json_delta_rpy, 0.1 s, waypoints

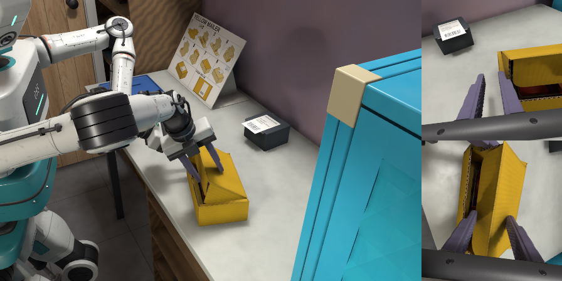R 542 -45 116, 41 14 -90, 91 0 42, 57. L 537 105 87, 85 1 -52, 2 -100 2, 26. Base. Camera 372 -853 780, 17 81 -56, 98 -19 2

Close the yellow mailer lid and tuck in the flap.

{"right": {"position": {"x": -1.0, "y": -1.5, "z": -13.5}, "rotation": {"roll": -0.1, "pitch": 7.2, "yaw": -0.5}, "grip": 0.47}, "left": {"position": {"x": -1.1, "y": 1.1, "z": -11.4}, "rotation": {"roll": 0.5, "pitch": 1.3, "yaw": 0.1}}, "base": {"forward": -0.3, "left": 0.0, "turn_left": 0.0}}
